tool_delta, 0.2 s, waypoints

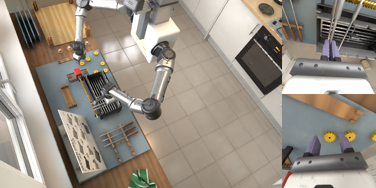R -253 1574 1122, 0 100 0, 53 0 85, 56. L -1 1437 698, 0 100 0, -47 0 89, 5. Base. Camera 2454, 14 87 47, 99 -16 0

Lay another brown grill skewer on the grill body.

R500501500500500501500 L494554500499500500495 B500500500
